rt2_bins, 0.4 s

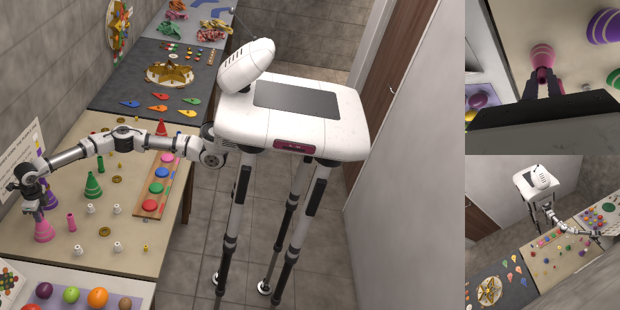R 851 276 111, 0 0 -100, 15 -99 0, 17. Base. Camera 148 1165 1301, 1 -77 -63, -99 -12 12

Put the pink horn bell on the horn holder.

0 120 106 176 130 129 126 255 128 128 128
